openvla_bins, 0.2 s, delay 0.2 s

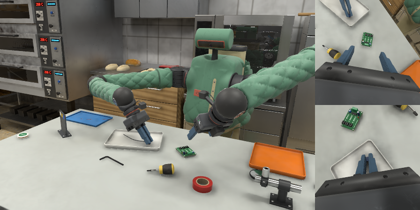R -37 146 1054, 51 86 -5, -51 26 -82, 9. L 152 102 890, -27 52 81, 92 -11 37, 75. Camera 490, 1 -95 -31

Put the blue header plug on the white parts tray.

128 128 128 128 128 128 81 128 128 128 128 128 128 173
